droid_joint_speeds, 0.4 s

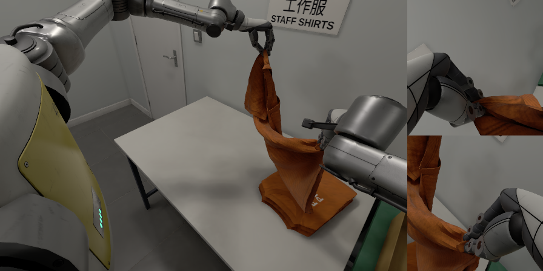R joints 80 57 -91 115 31 -41 76, 688 -71 427, 20 14 -97, 83 50 25, 0, tips 17 41 135, 26 53 135, 9 55 136, -11 51 132. L joints 90 75 -94 97 74 -16 32, 801 300 560, 37 -20 -91, -80 42 -42, 0, tips 17 -43 134, 26 -55 136, 7 -53 136, -11 -51 131. Torso joints 947. Base. Camera 193 -257 792, 39 67 -63, 86 -51 -2

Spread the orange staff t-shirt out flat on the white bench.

[0.21, 0.46, -0.13, 0.17, 0.27, 0.55, -0.38, 1.00, 0.000, 0.000, 0.000, 0.000, 0.000, 0.000, 0.000, 0.000, 0.000, 0.000, 0.000, 0.000, -0.09, 0.17, 0.37, 0.03, 1.29, -0.20, -1.42, 1.00, 0.000, 0.000, 0.000, 0.000, 0.000, 0.000, 0.000, 0.000, 0.000, 0.000, 0.000, 0.000, -0.011, 0.000, 0.000, 0.000]
